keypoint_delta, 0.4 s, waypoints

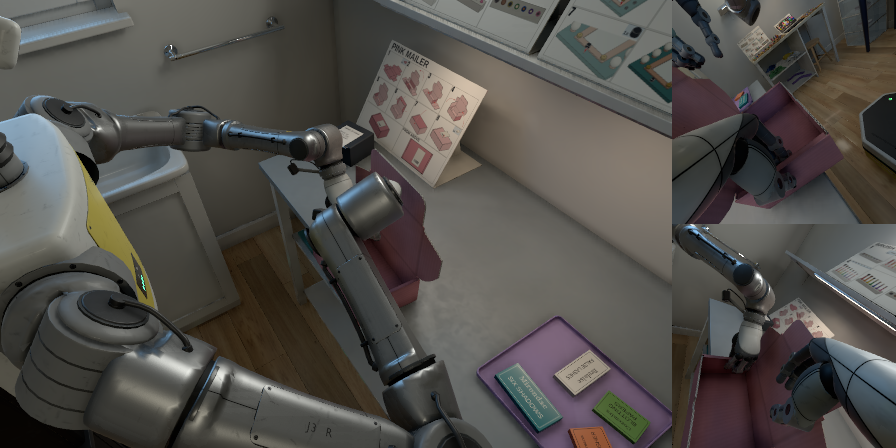R 41 604 590, 5 99 15, 21 -16 96, 30, tips 15 28 134, 25 74 135, 6 73 135, -11 75 131. L -37 779 740, 0 100 0, -44 0 90, 3, tips 16 -35 133, 27 -54 135, 5 -55 134, -12 -55 131. Base. Camera 1637, -5 71 70, 100 7 0

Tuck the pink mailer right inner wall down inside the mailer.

R491455509510500516540488511t500499501i500500500m500500501 L495501499501500496498500505t493463483i494517492m500510494r501508496 B500500500
